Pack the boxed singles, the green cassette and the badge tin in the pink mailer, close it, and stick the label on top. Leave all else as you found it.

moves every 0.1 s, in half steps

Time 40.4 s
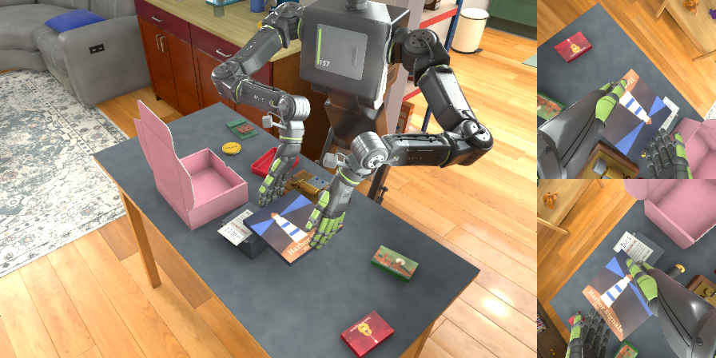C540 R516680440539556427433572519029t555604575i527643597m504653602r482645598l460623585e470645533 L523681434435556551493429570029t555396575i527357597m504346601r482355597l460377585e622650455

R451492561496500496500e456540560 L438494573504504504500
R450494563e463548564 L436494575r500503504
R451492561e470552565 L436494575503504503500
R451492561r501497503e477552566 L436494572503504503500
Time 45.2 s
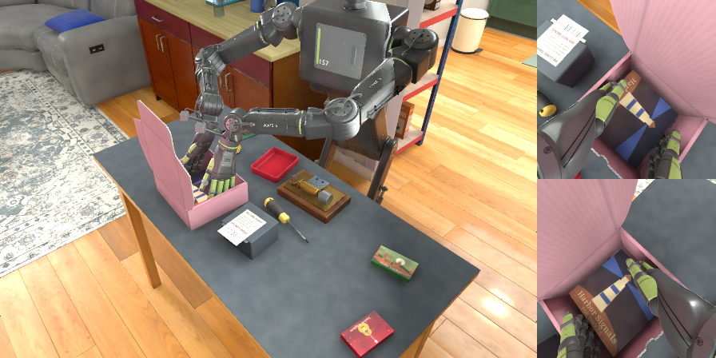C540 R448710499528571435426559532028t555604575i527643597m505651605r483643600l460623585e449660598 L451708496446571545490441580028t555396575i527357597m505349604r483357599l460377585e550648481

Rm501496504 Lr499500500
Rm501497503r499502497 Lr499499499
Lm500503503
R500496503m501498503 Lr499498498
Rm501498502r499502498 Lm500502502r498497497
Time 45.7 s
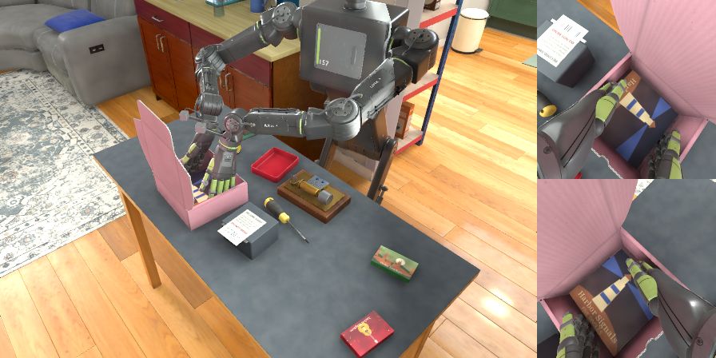C540 R448710499528570435426559532029t555604575i527643597m505652604r483643599l460623585e449660599 L451708496446571545490441580028t555396575i527357597m505349604r483357600l460377585e551648481

Lr498497496
Rm500498502r499502497 Lm500501501r498497496
Rr499503496 Lr499496496
Rm500499501 L507496495m501501501
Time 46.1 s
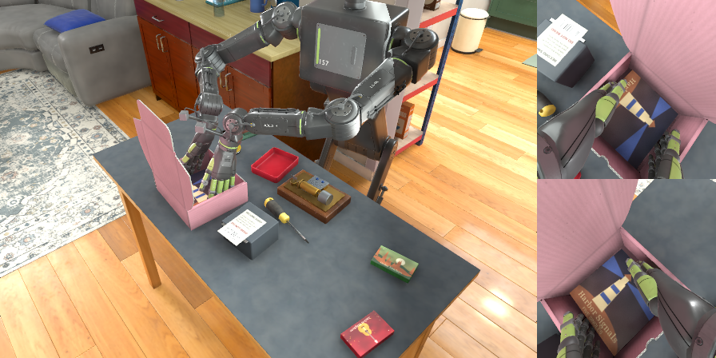C540 R448710499528570435426559531029t555604575i527643597m505652603r482643599l460623585e449660599 L451708496446570546490441580028t555396575i527357597m504348604r483356598l460377585e550649481

R500496503r500503497 Lm501501501r499496496
Rm500499501 Lr499498498
Rr500503497 Lm501500500r499499499
R502498504r499504496 Lr499500500
Rr499504495 Lm501499499r499500499
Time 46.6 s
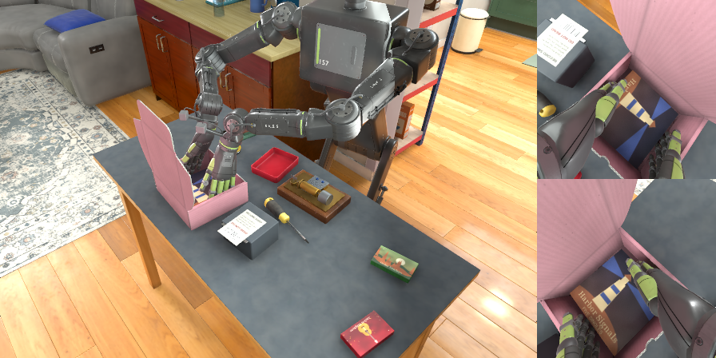C540 R448710500529570434426560531029t555604575i527643597m504652603r482644598l460623585e449660599 L452708496445570546490440580028t555396575i527357597m505349604r482356599l460377585e551649481

R500498503m501500500r499504495 Lr499496494
R499498504m500500499 L505498494m500498498r500498497
Rm500501499 Lm500497497r501500500
Lm499497497r500498497
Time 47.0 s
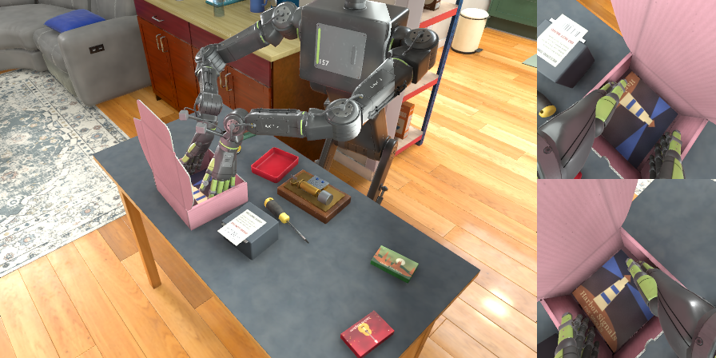C540 R448710500529570434426560531029t555604575i527643597m505652604r482645598l460623585e449659600 L452708496445570546491440580028t555396575i527357597m506348604r482357601l461378585e551649480

L507498495m499497497r500499498
Rm499501498r500504494 Lr500499498l499500500
Lm498497497r500499499
Rm499502498 L503496500m498497496r500499499l499499499
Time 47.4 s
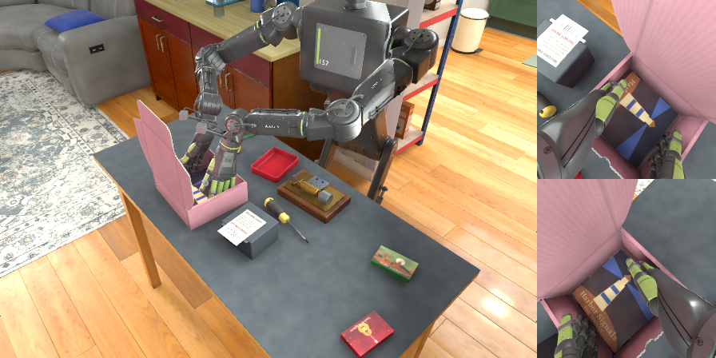C540 R448710500529570434426560531028t555604575i527643597m505651604r482645597l460623585e449659600 L452708496445570546491440580028t555396575i527357597m505348604r483358602l460378586e551649480

R503496500m499503497r500504494 L497490506501500501500r500499498
R507496495r500503495 L492484514503500503500m499496495r500498497
R510496493m500502498r499504494 L489482520504500504500m500497496r500497496
R508498494m501500500r500502497 L489484517504500504500
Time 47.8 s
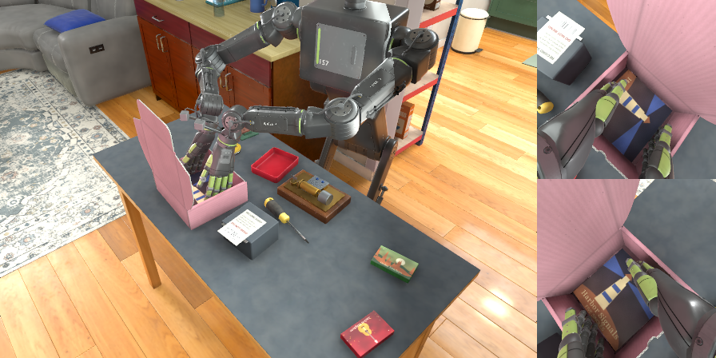C540 R449710499528570435426559531030t555604575i527643597m504655600r482646596l460623585e449660598 L449705499444568548492438578029t555396575i527357597m504346602r482356598l460377585e550648481

R506498497r500501498 L496490510
Rr500501499 L502494504501500501500
Rm500499501r500500499 Lm501498498
Rm500499501r499500500
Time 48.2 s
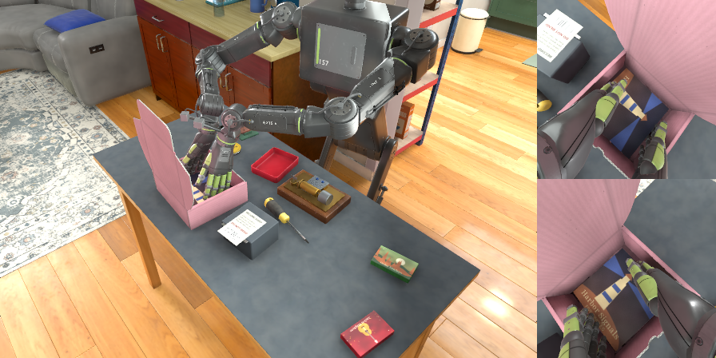C540 R449710499528570435426559532030t555604575i527643597m504654601r482646597l460623585e449660598 L449704499443567549492437577030t555396575i527357597m504346601r482355597l460377585e550648482

Rm500498502r500499500
Rr500499501
R506498497 L504498498
L506498497
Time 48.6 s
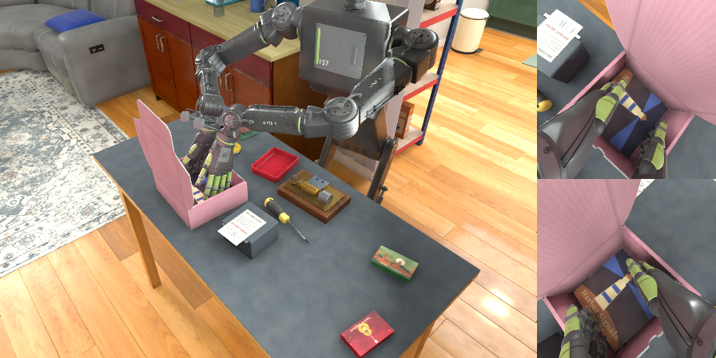C540 R449711498528570435426559532029t555604575i527643597m504653602r482645597l460623585e449660598 L449704499443567549492437577030t555396575i527357597m505345600r482355597l460377585e550648482

L506498500
Rm500499502
hold
hold
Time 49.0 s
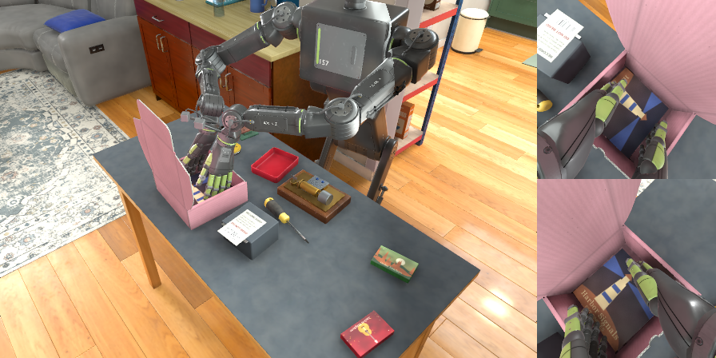C540 R449710498528570435426559532030t555604575i527643597m504654602r482645597l460623585e449660597 L449704499443567549492437577030t555396575i527357597m505345600r482355597l460377585e550648481

R504488498m501500500 L504486498
R504474498 L504468498
R505456494496500499500e490482499 L506440497501500501500e499468486
R508442491493500496500m500499501 L506416500e498454482
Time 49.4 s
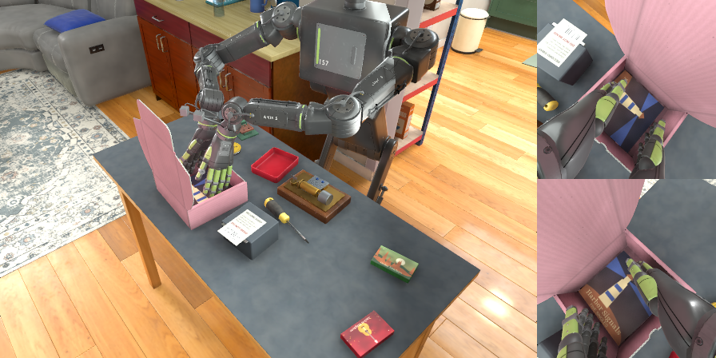C540 R450704497529569433426560530029t555604575i527643597m505654602r482645597l460623585e448659597 L450696499443566549492437577030t555396575i527357597m505345600r482355597l460377585e550645479

R510424493493500493500m499499500 L518406489503500503500e513444466
R506406497494500495500 L544416476506500505500e538452445
R498402514496500496500 L565432462506500505500e560468436
R490414543496500496500 L575448455507500504500e570484439
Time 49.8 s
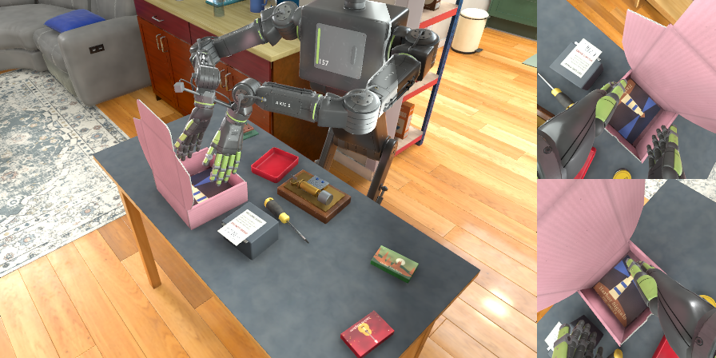C540 R450685499531565431429565528029t555604575i527643597m504653602r482645598l460623585e445652598 L459679492441563551494434575030t555396575i527357597m505345600r482355597l460377585e558635468

R483430569494500495500 L565462462507502504500e563492452
R479446581493498496500 L547472476504502504500
R480460574494498495500 L528484488
R485472554496500496500
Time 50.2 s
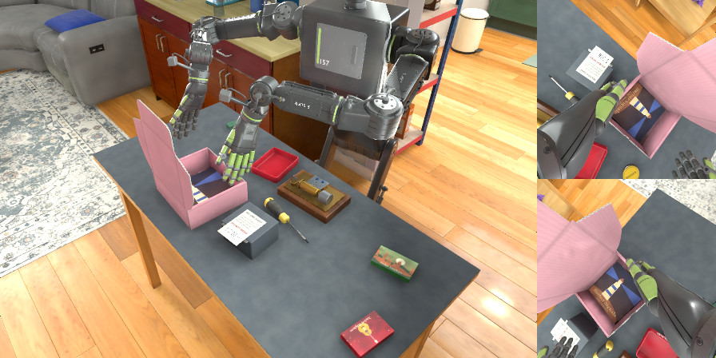C540 R445674514534560428431568525029t555604575i527643597m504653602r482645598l460623585e445640616 L468674488440560553496432573030t555396575i527357597m505345600r482355597l460377585e569634461

R493484529
hold
R503496500
hold
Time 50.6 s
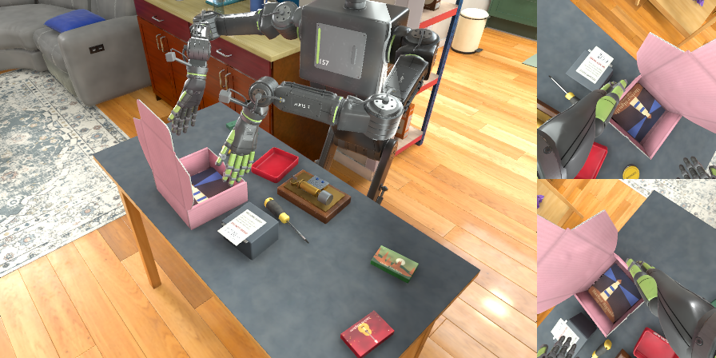C540 R445673516534560427432569525029t555604575i527643597m504653602r482645598l460623585e446636621 L468675487440560553495432573030t555396575i527357597m505345600r482355597l460377585e569634460

hold
hold
hold
R501498501 L501496501
hold
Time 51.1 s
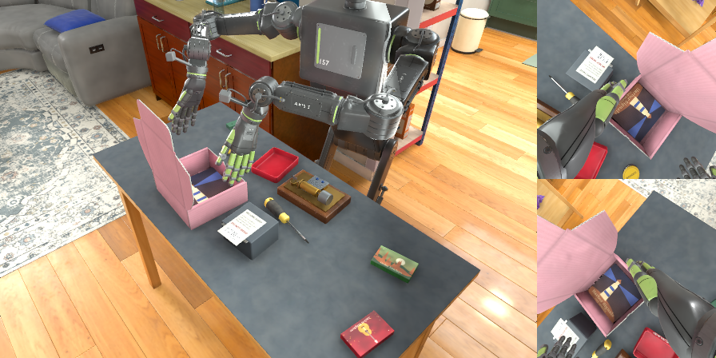C540 R445673516534560427432569525029t555604575i527643597m504653602r482645598l460623585e446636621 L468675488440560553495432573030t555396575i527357597m505345600r482355597l460377585e569634461

hold
L504498501
Rt505497501i500498502m500500501
Rt520478513i498490511m500493507r501497503
Rt520449531i496478519m500480516r502488511l502497504
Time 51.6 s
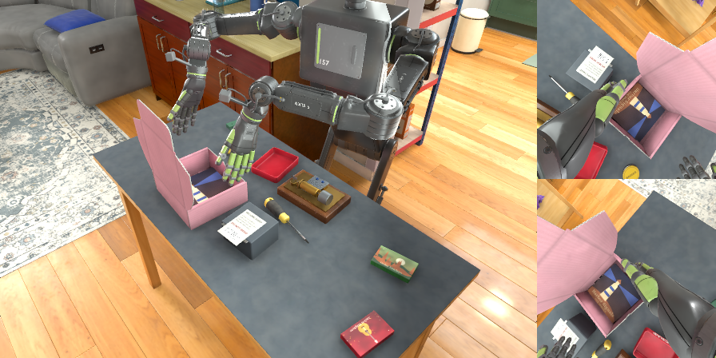C540 R444673517534560427432569525036t569592583i525637604m504648607r483643600l460623585e446636621 L468675488440560553495432573030t555396575i527357597m505345600r482355597l460377585e569634461

Rt496423544i495470522m500468518r504475519l506492510
Rt452412536i497479514m500468514r504470518l510484515
Rt446437520i498485508m500477508l508488510
Rt458463502i499491504m500486504r501487505l505494505
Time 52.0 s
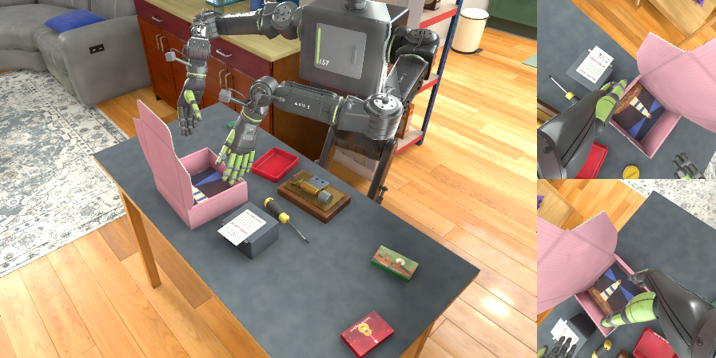C540 R444673517534560427432569525096t528499626i521609623m504612625r487611620l470607600e446636621 L468675488440560553495432573030t555396575i527357597m505345600r482355597l460377585e569634461

Rt482484497m500493501l502496503
Rt492492498i500498501 Lm500502502
Lt506503501i500500501
Lt525524510i498504504r500501501
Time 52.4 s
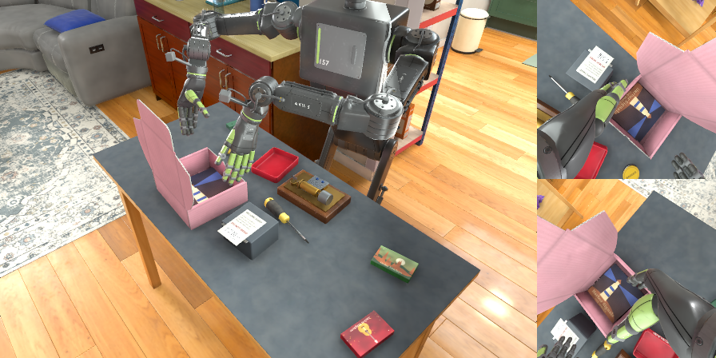C540 R444673517534560427432569525096t516488623i521606624m504607625r487607621l471605602e446636621 L468675488440560553495432573031t559398576i527357597m505347603r482355597l460377585e569634461

Lt528557527i496509508m499510505r502504503l502499500
Lt505587537i495511508m499515505r503507504l506499499
Lt461600528i496509505m499519503r504511505l508498499
Lt434585506i498505502m500512500r503507502l507498498
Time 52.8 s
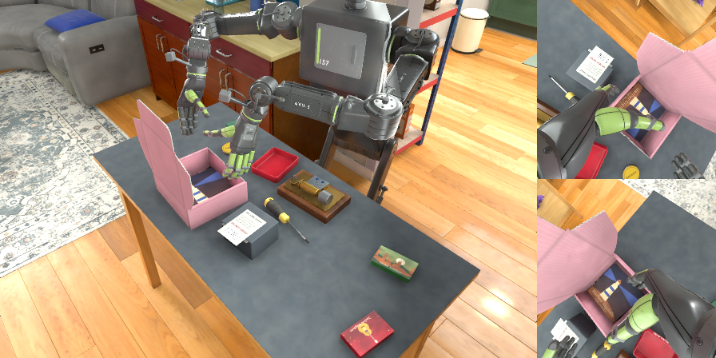C540 R444673517534560427432569525096t516488623i521606624m504607625r487607621l472605602e446636621 L468675488440560553495432573096t557501618i521370607m504366608r486366603l467376584e569634461

Lt450550493r502504501l504499499
Lt474523489r501502501
Lt491508493
Lt495501497i500501501m500501501r500503502l501501501
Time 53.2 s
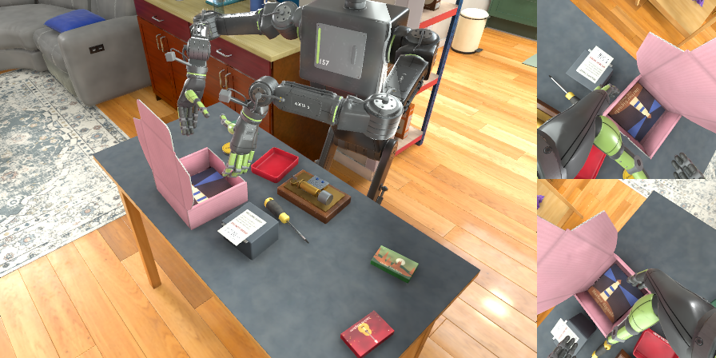C540 R444673517534560427432569525096t516488623i521606624m504607625r487607621l472605602e446636621 L468675488440560553495432573096t518536608i521370607m504369608r488368604l469375583e569634461

L513500495499506499500t497496504i500505505m500505505r500506505l501503504
L526504486497514497500t499496504r500506505l501503504
L547508473494526495500t500497503i500505504m500506504r500505504
L568514462488540492500t500497502i500505503m500505503r500504503l501504504
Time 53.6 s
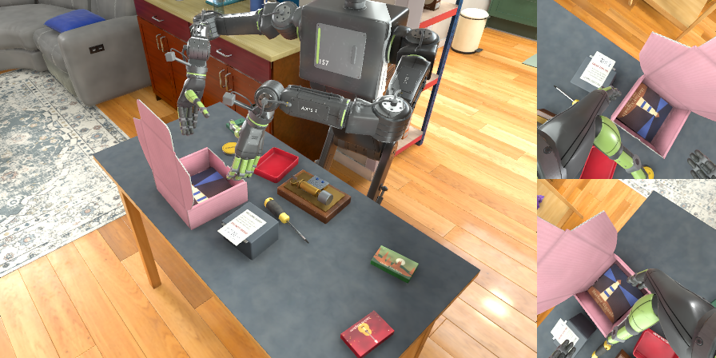C540 R444673517534560427432569525096t516488623i521606624m504607625r487607621l472605602e446636621 L475676484450564558504435575096t515532611i521376612m504376613r488375610l470379588e574634458

L580518455484550491500t500497502
L586520452483554489500t500497502i500502502l501502502e557492477
L587520453481556491500e560492479
L586518454481556494500t500490505i500505503m500503501e560494482
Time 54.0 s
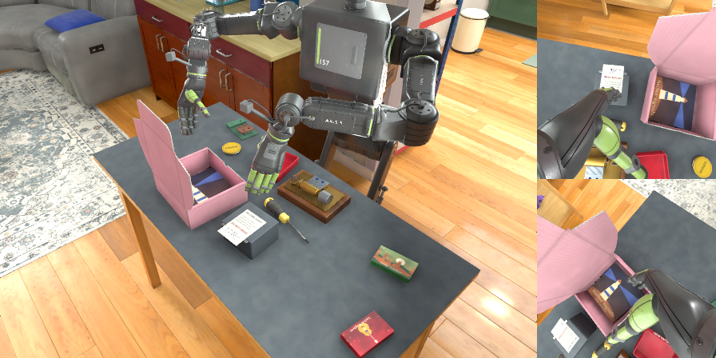C540 R445673516534560427432569525096t516488623i521606624m504607625r487607621l472605602e446636621 L492681474476574563527443577096t515529613i521379614m504378615r488377611l471381591e587633453

L588520456480556495500t500499500i500501500m500500501e560494485
L589520454479556497500t500493503i500505502m500503501
L588520456480554498500t500505498i500497499m500499500
L592524454480554501500
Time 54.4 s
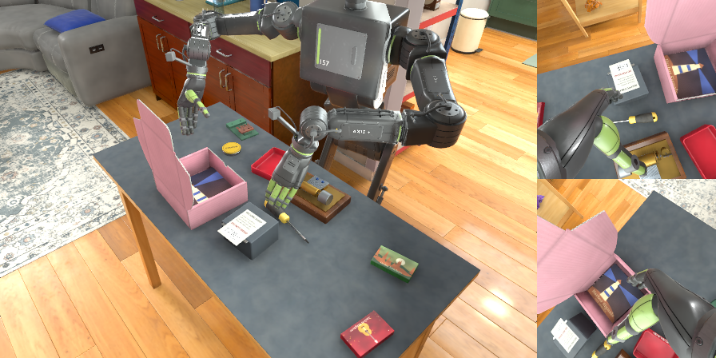C540 R444673517534560427432569525096t516488623i521606624m504607625r487607621l472605602e446636621 L514687463505584554560454566096t515525616i521381615m504380616r488377611l471381591e602633450

L590522456480554504500
L590522456480554506500
L590522456482554508500
L592522457482554508500e580498511
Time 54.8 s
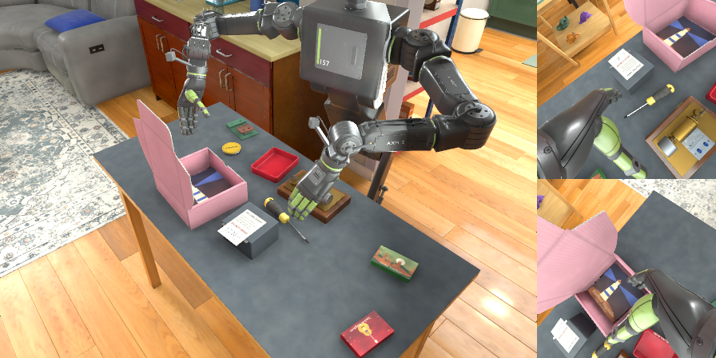C540 R444673516534560427432569525096t516488623i521606624m504607625r487607621l472605602e446636621 L533692452519591536584466543096t515528614i521379615m504379616r488377611l471381591e619635451

L595522457482554511500e578496515
L593522455485554513500
L593522455486556515500
L593522455488556516500
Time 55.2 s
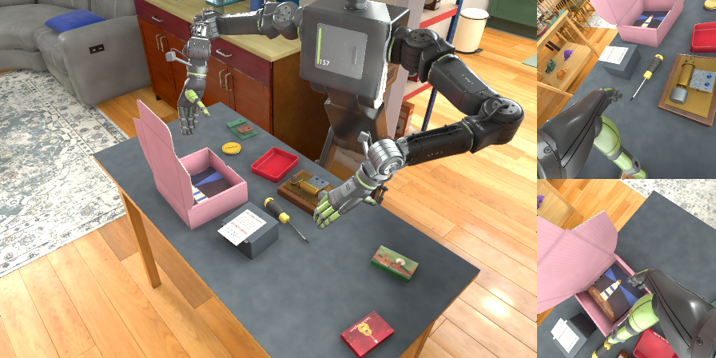C540 R445673516534560427432569525096t516488623i521606624m504607625r487607621l472605602e446636621 L553698442520596517597478508096t515528614i521379615m504379616r488377611l471381591e637635455

L595522457488556519500
L596524455489558520500
L593522455492558520500
L595522454494556519500
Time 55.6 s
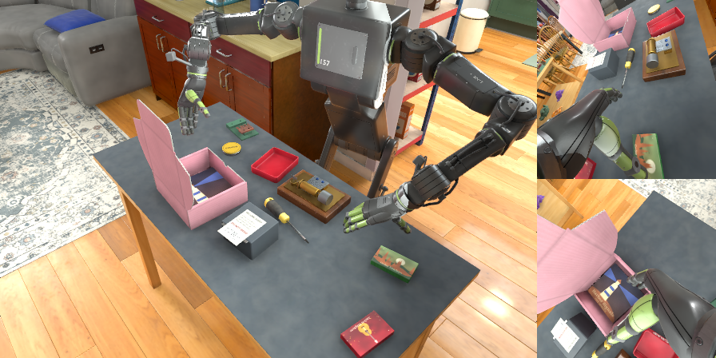C540 R445673516534560427432569525096t516488623i521606624m504607625r487607621l472605602e446636621 L573703431510599504595492469096t515528614i521379615m504379616r488377611l471381591e648636461

L590528456495552520500
L582538459496548519500e496514502
L558552472496536513500e483520495
L529564486497518506500e476524491
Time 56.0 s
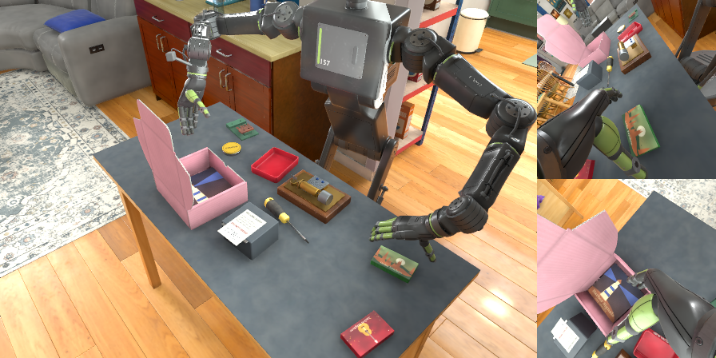C540 R445673516534560427432568525096t516488623i521606624m504607625r487607621l472605602e446636621 L588713424499600501582501443096t515528614i521379615m504379616r488377611l471381591e648639462

R500500503 L511564497499508501500
L503550500
L499528501
L499510501
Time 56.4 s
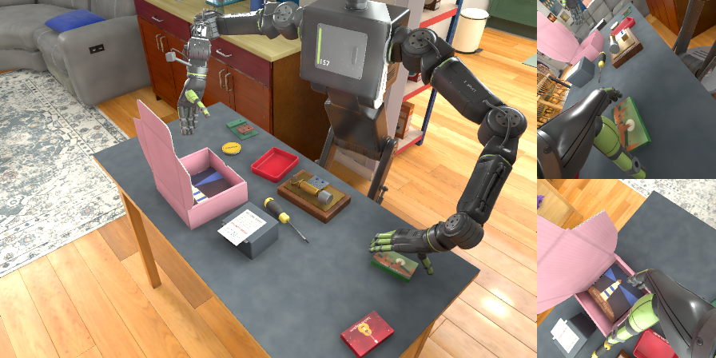C540 R445673516534560427432569525096t516488623i521606624m504607625r487607621l472605602e446636621 L589723423499600501581501441096t515528614i521379615m504379616r488377611l471381591e645644461

hold
hold
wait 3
L499496501
hold
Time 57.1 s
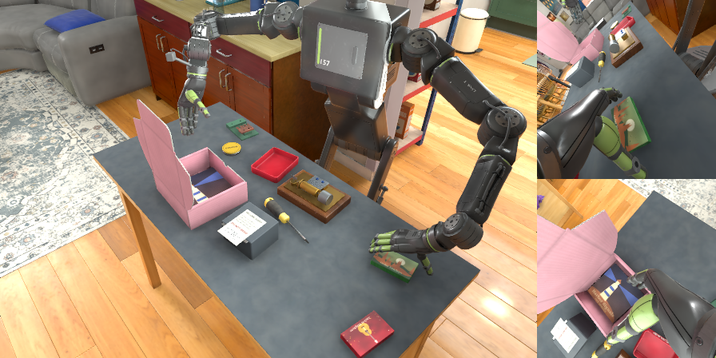C540 R445673516534560427432569525096t516488623i521606624m504607625r487607621l472605602e446636621 L588723423499600501581501441096t515528614i521379615m504379616r488377611l471381591e644644461

hold
hold
L494500503
L489504506500498500500
L490510507
